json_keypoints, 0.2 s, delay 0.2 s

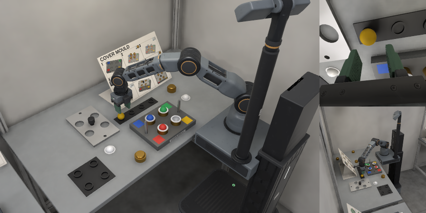R 532 350 965, 0 0 -100, -1 -100 0, 47. Base. Camera -421 1027 1967, 54 -53 -65, -70 -72 1
{"arm": {"points": [531.9, 350.4, 1084.6, 532.3, 383.8, 964.6, 531.5, 316.8, 964.6]}, "base": [0.0, 0.0, 0.000]}

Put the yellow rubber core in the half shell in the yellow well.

{"arm": {"points": [543.3, 356.7, 1073.4, 544.1, 390.4, 953.5, 543.5, 323.5, 953.4]}, "base": [0.0, 0.0, -0.001]}
